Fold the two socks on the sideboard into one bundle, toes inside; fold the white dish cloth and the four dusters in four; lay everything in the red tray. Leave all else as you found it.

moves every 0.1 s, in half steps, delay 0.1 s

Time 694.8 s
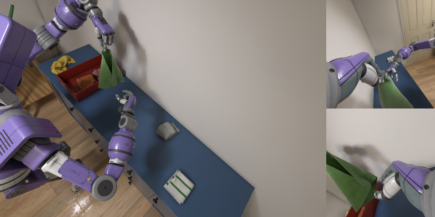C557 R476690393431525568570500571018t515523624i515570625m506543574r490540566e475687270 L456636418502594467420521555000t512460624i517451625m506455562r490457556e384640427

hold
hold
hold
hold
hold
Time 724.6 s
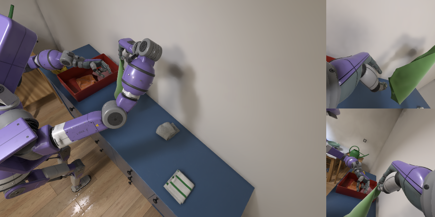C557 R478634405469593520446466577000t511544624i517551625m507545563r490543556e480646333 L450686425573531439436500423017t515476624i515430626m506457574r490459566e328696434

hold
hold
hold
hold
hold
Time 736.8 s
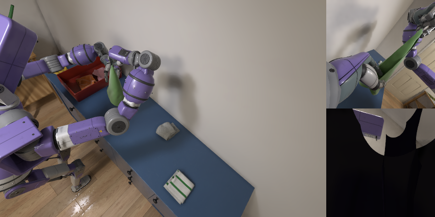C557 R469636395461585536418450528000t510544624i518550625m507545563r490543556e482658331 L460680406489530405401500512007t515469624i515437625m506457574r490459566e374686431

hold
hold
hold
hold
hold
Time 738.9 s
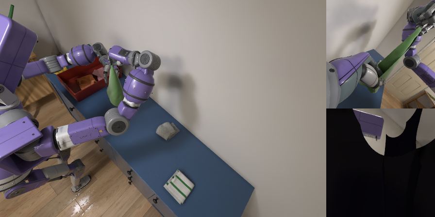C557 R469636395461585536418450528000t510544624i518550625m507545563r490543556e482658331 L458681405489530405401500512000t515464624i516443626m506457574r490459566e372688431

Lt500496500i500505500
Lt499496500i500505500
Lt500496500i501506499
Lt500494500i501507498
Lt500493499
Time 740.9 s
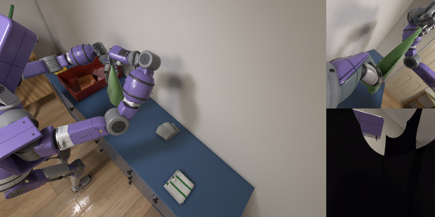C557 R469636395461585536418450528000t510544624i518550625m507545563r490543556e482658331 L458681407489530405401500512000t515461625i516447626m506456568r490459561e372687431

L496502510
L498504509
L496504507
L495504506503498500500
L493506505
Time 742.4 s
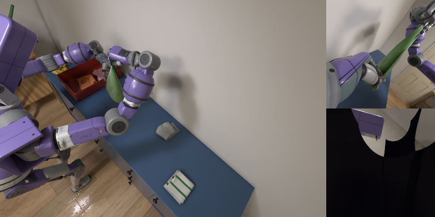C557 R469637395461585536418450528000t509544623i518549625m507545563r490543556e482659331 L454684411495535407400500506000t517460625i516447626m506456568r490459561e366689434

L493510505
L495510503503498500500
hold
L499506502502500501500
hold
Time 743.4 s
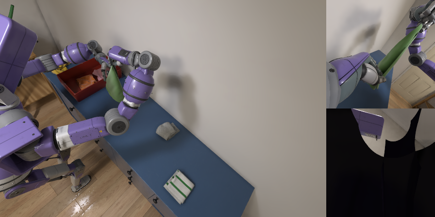C557 R468637395461585535418450528000t509544623i518549625m507545563r490543556e482659331 L453685412496537407400501505000t518460625i516447626m506456568r490459561e364689434

hold
hold
hold
hold
R503498497498508499500 L503496497502498501500t498492498i502510497
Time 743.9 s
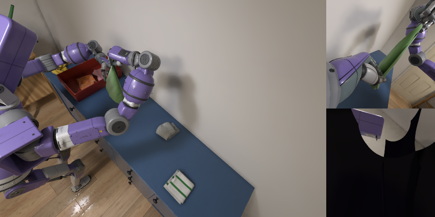C557 R469637395461585535418450528000t509544623i518549625m507545563r490543556e482659331 L453685412496537407400501505000t518460625i516447626m506456568r490459561e364689434

R504502495494514498500 L505486494504496501500t498486495i503517494r500499499
R504506493494516498500 L508480491506496500500t499478491i504524490m500499498r500499498
R504508493494518498500 L508478491506494500500t499477490i504525489m500500497r500499497
R509510489491522498500 L505484494510490501500m500500497
R513512488491526498500 L501492496514488502500i504524489m500500497r500499497
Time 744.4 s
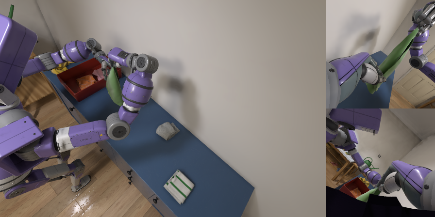C557 R470638394468587536422454541000t509544623i518549625m507545563r490543556e483661327 L455681410500541409400500500000t519459625i517448626m506456566r490458559e364687435

R515512486493528499500 L500494497516488500500e477484514
R516512485492530501500 L500494497516486500500m500499498
R516514485490530499500 L500494497516486500500
R516512485491528498500 L498496496516486500500
R516512485491528498500 L498496496514486502500
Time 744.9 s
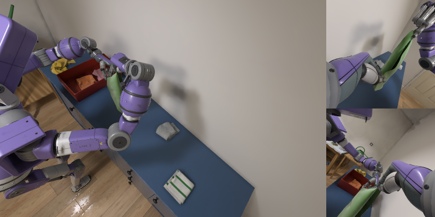C557 R474642390478591536435459564000t509545623i518549625m507545563r490543556e486664317 L456680410510554417401500488000t518459625i516448626m506455563r490457556e359683438

R516512485490530499500e505500457 L497496497516486503500
R515514486490530502500e504500456 L497492497519486503500
R516518485492532503500 L498488496523484504500
R516520485492532503500 L498488496523482504500
R516520485489532504500 L498488496523482504500
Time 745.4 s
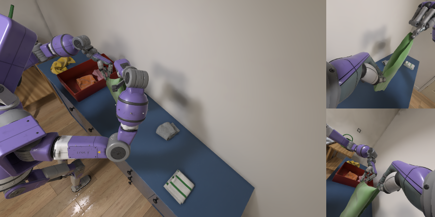C557 R479646386487594533457465583000t509545623i518549625m507545563r490543556e487665306 L455678409519569430403501474000t518459625i516448626m506455563r490457556e354678441

R516518488489534504500 L498488496523484504500
R516518488490532502500 L498488496523484507500
R516520485490532502500 L498488496523484507500
R516520485492532503500 L500488494522484506500
R515520486492530503500 L501488496522484506500
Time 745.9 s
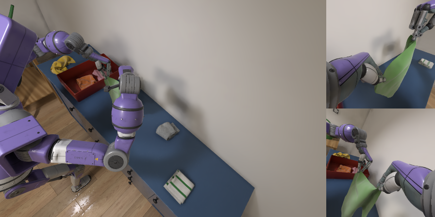C557 R484651382494596527486473595000t508545623i518548625m507545563r490543556e487665297 L455676409525583449408503460000t518459625i516448626m506455563r490457556e354669443

R512520489492530503500 L501486496520486507500
R511518491493528505500i503481491 L502488494519488509500
R511518491493528505500 L504486493518488507500
R511520491492528503500i502486493 L504486493518488507500
R512520489492528503500t511519494i503485492 L504486493519488509500
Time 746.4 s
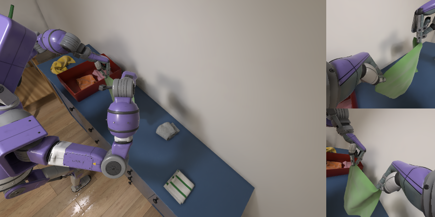C557 R487657378496598521513480597000t506547622i518543623m506545563r490543556e487665290 L456672408525592468414506449000t518459625i516448626m506455563r490457556e359661442

R510518488493528505500 L502488494519488509500
R510520488493528505500 L504488495519486509500
R511522491492530503500t511519493 L505484491518488510500
R509522492492532503500i503484491 L506482490519488511500
R509522492495534503500 L506482490521486513500
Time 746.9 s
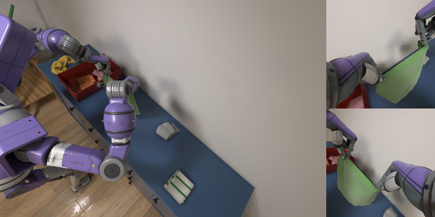C557 R490663375497599514543488589000t505548622i518542622m506546563r490543556e486665288 L457668407518598490421508440000t518459625i516448626m506455563r490457556e370649438

R508520491496532502500i503486492 L508484491519486511500
R505512494496520502500t510517494i502491495 L505490494512492508500
L501496498
hold
hold
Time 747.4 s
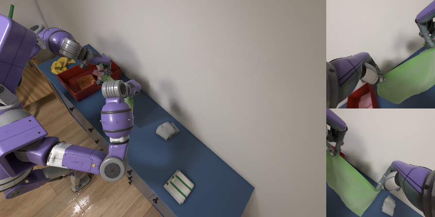C557 R491666374498599512557491582000t507550622i519537620m506547563r490543556e486665288 L458666406513599500424509436000t518459625i517448626m506455563r490457556e375644434

Rt510519493i502490494
hold
hold
hold
hold
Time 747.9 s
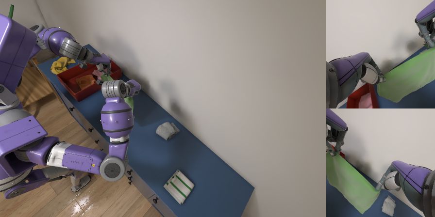C557 R491666374498599512557491582000t506550623i519537620m506547563r490543556e486665288 L458666406513599499424509436000t518459625i517448626m506455563r490457556e375644434

hold
hold
hold
hold
hold
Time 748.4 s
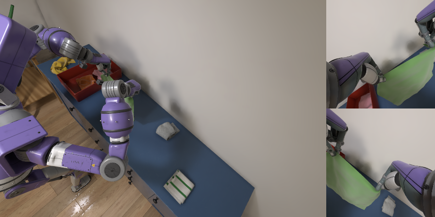C557 R491666374498599512557491582000t506550623i519537620m506547563r490543556e486665288 L458666406513599499424509436000t518459625i517448626m506455563r490457556e375644434

hold
hold
hold
hold
hold
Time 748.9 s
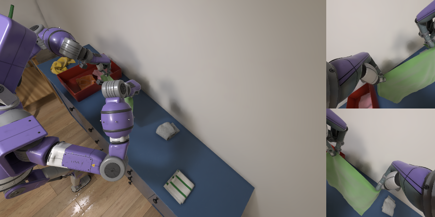C557 R491666374498599512557491582000t506550623i519537620m506547563r490543556e486665288 L458666406513599499424509436000t518459625i517448626m506455563r490457556e375644434

hold
hold
hold
R497508497498500499500 L497508497502500501500e496496502
R492516493497502497500 L494514495503502503500
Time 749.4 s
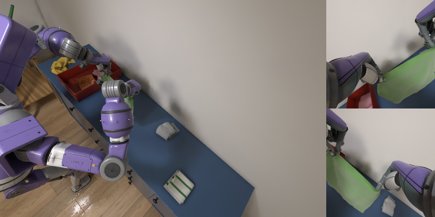C557 R491666374498599512557491582000t506550623i519537620m506547563r490543556e486665288 L458666406513599499424509436000t518459625i517448626m506455563r490457556e375644434

R492520491495502496500e497498485 L492516493502502504500
R492520491 L494518492502502504500
R491518492497502497500 L494518492505502504500
R491518492495502496500 L492518493505502504500
R492518491 L492518493
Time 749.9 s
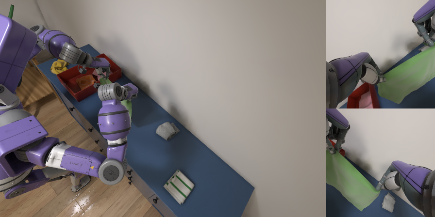C557 R489672372502600508558492581000t506550623i519537620m506547563r490543556e486665284 L456671403509600503422509438000t518459625i517448626m506455563r490457556e375645434

R492520491497500497500 L492518493502500504500
R492520491495502496500 L494516492503502505500
R492518493 L494516492505502504500
R497518497498500499500 L497518497
R502518501 L502518504
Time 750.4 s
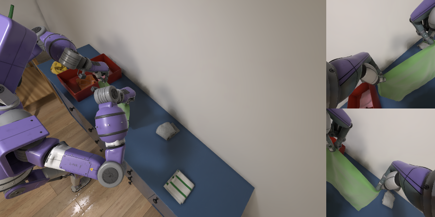C557 R487677370504600506559492581000t506550623i519537620m506547563r490543556e485666282 L454676402506600505421508439000t518459625i517448626m506455563r490457556e376646434

R505518504 L503518505
R506518505 L503518505
R505518504 L505516504
R506518502 L506516505
R509516508 L508518509
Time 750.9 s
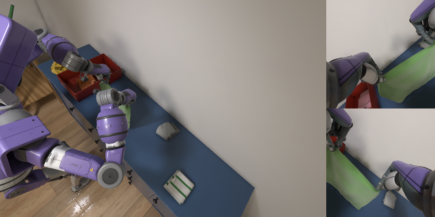C557 R488682371505600506559493581000t506550623i519537620m506547563r490543556e485668281 L455681403506600505421508439000t518459625i517448626m506455563r490457556e376649434

R514518512 L512520513499500502500
R515520513497500500500 L514518515
R515518513 L514518515
R514518515 L514518515
R514518515500500500500 L512518516499500502500
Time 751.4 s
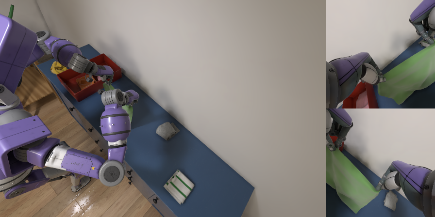C557 R492687374504600505559494581000t506550623i519537620m506547563r490543556e485671284 L459686407505600504421507438000t518459625i517448626m506455563r490457556e377653435

R515518513 L514518515e500504500
R515518513499500502500 L514518515
R512518513 L514518515
R514518515 L514518515
R515518513 L514518515
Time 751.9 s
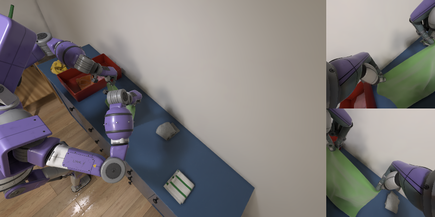C557 R495691378503600504559495581000t506550623i519537620m506547563r490543556e485672286 L462690410504600503421506438000t518459625i517448626m506455563r490457556e377654434

R515518513 L514518515500500500500
R514518515 L514518515499500502500
R515520513499500502500 L514518515
R515520513 L512520516
R514516515 L512518516
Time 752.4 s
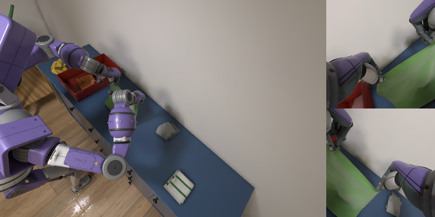C557 R500697382502600503559496581000t506550623i519537620m506547563r490543556e485675290 L466696414504600503421504439000t518459625i517448626m506455563r490457556e378658434

R514516515 L515518516
R515518513 L515518516
R515518513 L514518515
R515518513498500499500 L514518515499500502500
R515520513497500500500 L514520515
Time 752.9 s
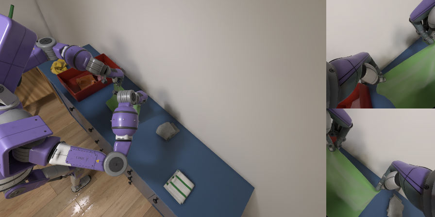C557 R503701386503600503559496581000t506550623i519537620m506547563r490543556e485677292 L470701418503600503421504438000t518459625i517448626m506455563r490457556e379660433

R514522515 L515522516499500502500
R515524516499500502500 L514522517499500502500
R517524514497500503500 L515524516499500502500e507506495
R517524514 L515524516499500502500e511504494
R515522513497500500500 L515520516499500502500
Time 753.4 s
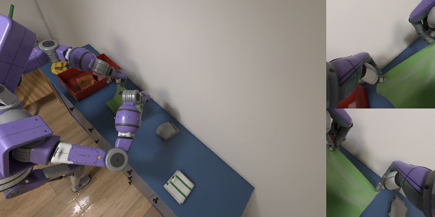C557 R507708390501600501559499581000t506550623i519537620m506547563r490543556e485679297 L474707422502600501421502438000t518459625i517448626m506455563r490457556e382663432

R508514509 L509512511
L503504505
L499500502500500500500
hold
R501500498
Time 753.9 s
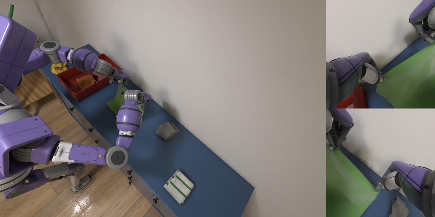C557 R508710391501600500559500581000t506550623i519537620m506547563r490543556e485681299 L475709424501600500421501439000t518459625i517448626m506455563r490457556e383664431

hold
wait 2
R505508504503500500500 L506510505501500498500
R511516509504502498500 L512520513503502497500
R512522510503504497500 L515524516503504497500
R512520510503504497500 L515524516503504497500
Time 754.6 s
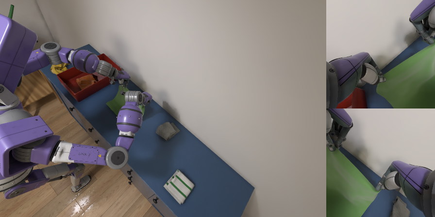C557 R510713393502600502560498580000t506550623i519537620m506547563r490543556e484682300 L478712426502600501420503440000t518459625i517448626m506455563r490457556e383666430

R512520510503502497500 L515524516504504495500
R512522510505502497500 L515524516
R511522509505502497500e498506499 L512524513504502495500
R509522508505500494500e498506496 L509524511505500494500
R509522508505500494500e497510495 L506524511507500492500
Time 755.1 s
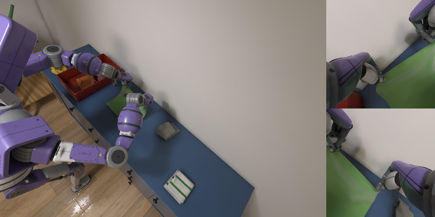C557 R513718396504600505562493578000t506550623i519537620m506547563r490543556e484684301 L481718429505600504419507442000t518459625i517448626m506455563r490457556e384669429

R509524508507500495500e495512496 L508524509504500493500
R509524508507500495500 L508524509504500493500
R508522507507500495500 L506522508505500494500
R498520499508500494500 L499520502507500492500
R492514491509500492500 L491514492507500492500
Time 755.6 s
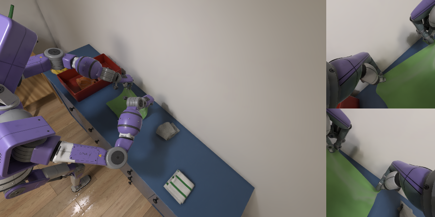C557 R515724398510599512561485578000t506550623i519537620m506547563r490543556e482688299 L483724431512599509420515442000t518459625i517449626m506455563r490457556e383674429

R489512485509500492500 L486510488506500490500
R486512485508500494500 L488512487506500490500e484508510
R486512485508500494500 L486514488507500492500e485508508
R488510487508498494500 L486510488507500492500
R486510483508498494500 L482510484507500492500
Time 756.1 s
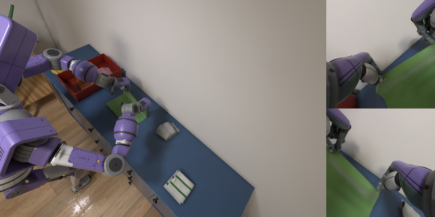C557 R512727395515597519560475576000t506550623i519537620m506547563r490543556e481690293 L480727428520597515421525443000t518459625i517449626m506455563r490457556e380676431

R483508480508500494500 L480508483507500492500
R480508480505500494500 L480508480504500493500
R480508480505500494500 L480508480504500493500
R480508480507500495500 L479510482507500492500
R481508479507500495500 L480508480507500492500
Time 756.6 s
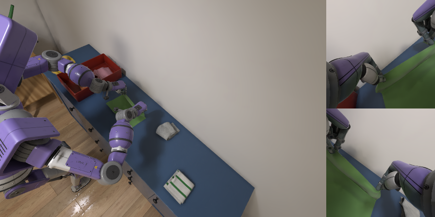C557 R507729390521594525558467574000t506550623i519537620m506547563r490543556e479692284 L475729423527594519424533445000t518459625i517449626m506455563r490457556e375681432

R480510480507500495500 L482508481505500494500e489508501
R482510481505500497500 L480512483504500495500e492508501
R482512481504500495500 L482512481503500497500e492512501
R480514480504500495500 L482514481503500497500e490516499
R483512480505500497500 L482510481504500495500e490514499
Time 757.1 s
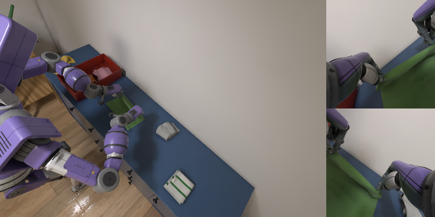C557 R502732384525592531557460572000t506550623i519537620m506547563r490543556e475693276 L470732418532592523425540446000t518459625i517449626m506455563r490457556e371685432

R483512480505498497500 L482512481504500495500e490514499
R482512481 L480512483504500495500e491516498
R482510481503500497500 L480510483502498494500e491514498
R483512483503500497500 L482512484
R486512485503500497500 L486512485501500498500
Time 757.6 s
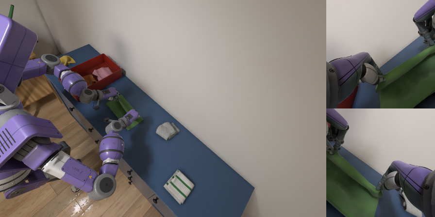C557 R497735380527590534555456571000t506550623i519537620m506547563r490543556e473693271 L465735413536590526428544447000t518459625i517449626m506455563r490457556e369689432

R488510487 L488510487501500498500
R488510487501500498500 L488510487503500497500
R488510487 L486510488
R488510487501500498500 L486512488501500498500
R488512487 L486512488
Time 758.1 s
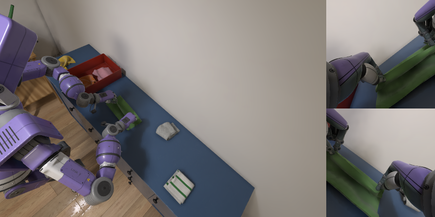C557 R494737376529589536554454570000t506550623i519537620m506547563r490543556e471694267 L462737410538589527428546448000t518459625i517449626m506455563r490457556e368692431

R488512487501500498500 L488510487501500498500
R491510489 L489510488
R492510491 L491510492
R494508492e500494494 L492508493
R492510491e500494494 L492510493
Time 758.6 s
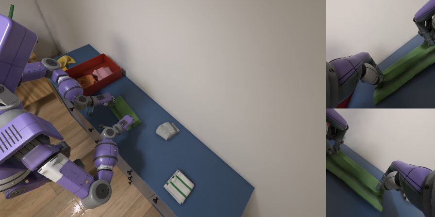C557 R491740373529588537554453570000t506550623i519537620m506547563r490543556e469694264 L459740407538588528429547448000t518459625i517449626m506455563r490457556e367695430

R494510492 L492510493
R492510493 L492510493
R495504496
hold
L500500500
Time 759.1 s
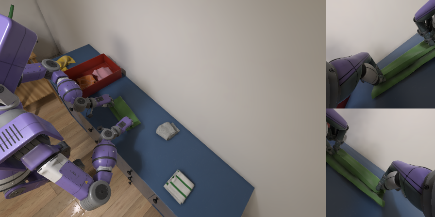C557 R489742372530588537554453570000t506550623i519537620m506547563r490543556e468694263 L457742405538588528429547448000t518459625i517449626m506455563r490457556e366697429

hold
L500498500
R503492503 L502490501e506488505
R506482505499498502500 L505482504499498502500
R508476507497496503500 L505478504497498503500
R508476507 L505476507499498504500
R508478507499498502500 L505478507
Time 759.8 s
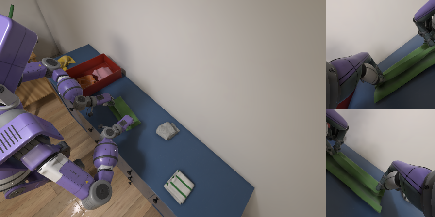C557 R491738373528589536554455571000t506550623i519537620m506547563r490543556e470691264 L458738406536589527429545447000t518459625i517449626m506455563r490457556e367693431

R509478508497498503500 L506478505497498503500
R512476510496498502500 L509476511497498503500
R514476515496500502500 L514476515497500503500
R515476516495500503500 L515478516496500505500
R515478513495500503500 L512478516496500505500e508476507
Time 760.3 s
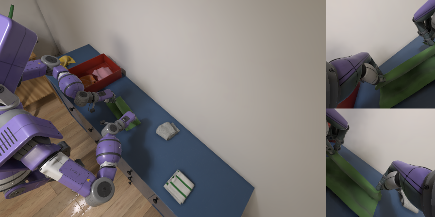C557 R493732376526591534554458573000t507550623i519537620m506547563r490543556e472689266 L461732408534591525428542445000t518459625i517449626m506455563r490457556e369691431

R517476514495500503500 L514474515496500505500
R517476514496500505500 L514476515496500505500
R515476516497500503500 L515478516497500503500
R515476516496500502500 L514476517499500504500
R514478515495500503500 L515476516498500506500
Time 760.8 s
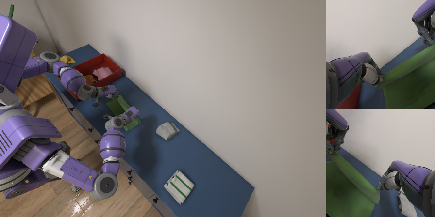C557 R497726380523593530555463574000t506550623i519537620m506547563r490543556e475688271 L464726412530593523426538444000t518459625i517449626m506455563r490457556e370685433

R515478513495500503500 L515476516496500505500
R518480516496500502500 L517480517496500505500
R520484520497500503500 L519484521496500505500e509478502
R520486520496500505500 L519486521496500505500
R521486518495500503500 L520486520497500503500
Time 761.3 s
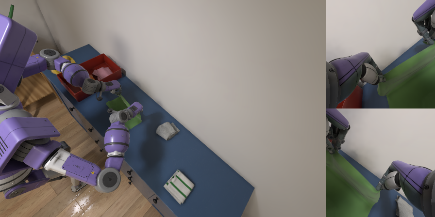C557 R502720385519595525557468576000t506550623i519537620m506547563r490543556e479687278 L470720418525595519424532443000t518459625i517449626m506455563r490457556e373679434

R521486518495500503500 L520488520497500503500
R520486520 L520486520496500505500
R520486520496500502500 L519486521498500506500
R520486520495500503500 L519486521499500504500
R520484520496500505500e510490528 L520486520497500503500
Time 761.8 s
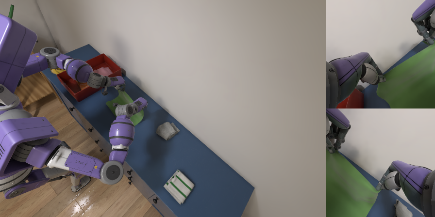C557 R508717390516596521558474577000t506550623i519537620m506547563r490543556e481687286 L475717423521596517423527442000t518459625i517449626m506455563r490457556e376676433

R520486520497500503500 L520486520496500505500
R520490517497500500500 L517490520
R520494517497500500500 L517496520499500502500e511488496
R518498519 L518498519
R520498517499500502500 L518498519499500502500
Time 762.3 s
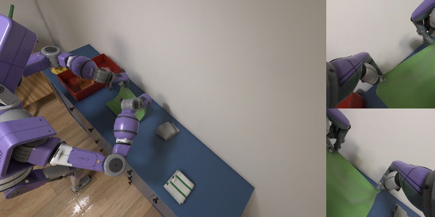C557 R513714395515597518558477578000t506550623i519537620m506547563r490543556e482686293 L480714428519597514422524441000t518459625i517449626m506455563r490457556e380673432

R520500517 L517500520
R518498519499500502500 L519498521499498502500
R518498519497500500500 L518498519
R518498516497500500500 L518498519499500502500
R515500513 L514502517
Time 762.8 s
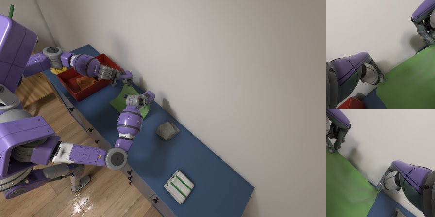C557 R518714400513598517559479578000t506550623i519537620m506547563r490543556e483686300 L485714433517598512422521440000t518459625i517449626m506455563r490457556e383672429

R512502510 L511502512
R512502510 L511504512
R512502510 L511504512
R512502510 L509504511
R511502509 L508502512
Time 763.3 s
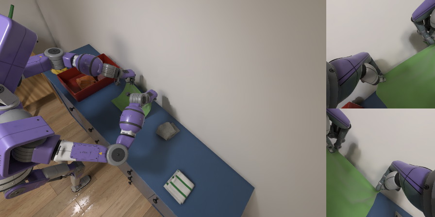C557 R521714403513598516559479578000t506550623i519537620m506547563r490543556e483686304 L488714436517598512422521441000t518459625i517449626m506455563r490457556e385672428

R506502505 L505502507
hold
hold
hold
hold
R498496499 L497498500
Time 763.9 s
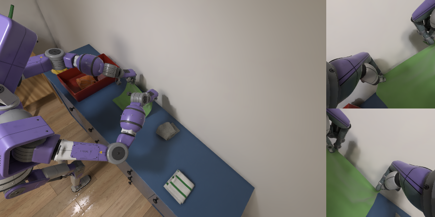C557 R522715404513598516559479578000t506550623i519537620m506547563r490543556e483686305 L489715437517598512422521441000t518459625i517449626m506455563r490457556e386672427

R494482492499500502500 L492482493
R486464485 L485464487500500503500e494476510
R482456481497500503500 L482458484499500504500e494468510
R482456481 L482456481497500503500
R484458481496498502500 L483458483497500503500
